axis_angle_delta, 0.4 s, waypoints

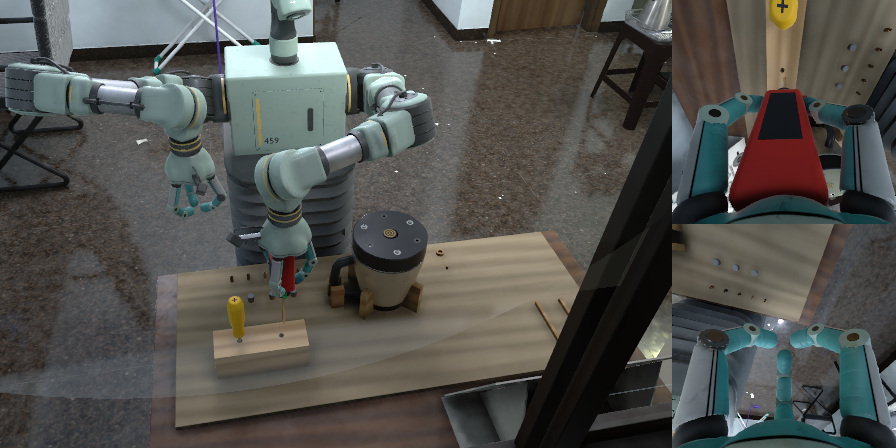R 343 -217 276, 0 0 -100, -24 -97 0, 17, tips 0 -17 132, 14 8 132, -14 8 132. L 529 -52 241, 1 -1 -100, -81 -58 0, 36, tips 0 29 145, 26 -15 145, -14 -12 145. Base. Camera 1312 -103 1046, -75 14 -65, 16 99 3

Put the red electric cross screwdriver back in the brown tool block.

right position: 0.0 0.0 0.0; index: 0.0 0.0 0.0; middle: 0.0 0.0 0.0
left position: 0.8 -0.8 -1.2; rotation: -0.05 -0.10 -0.99 4.3; gripper: 2.1; thumb: 0.2 -2.8 -1.4; index: -4.2 2.8 -3.6; middle: 2.3 1.1 -1.4
base: 0.0 0.0 0.0
